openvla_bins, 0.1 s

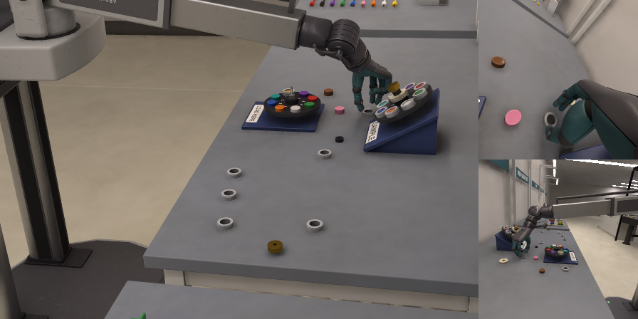R 325 -143 2004, 6 89 45, 74 -34 58, 39, tips 15 20 122, 24 74 124, 6 74 123, -9 31 78, -18 33 70. Base. Camera 831, -7 -89 -45

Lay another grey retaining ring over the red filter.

128 132 129 128 128 128 107 128 128 128 128 128 128 128 128 128 128 128 128 128 128 128 128 128 128
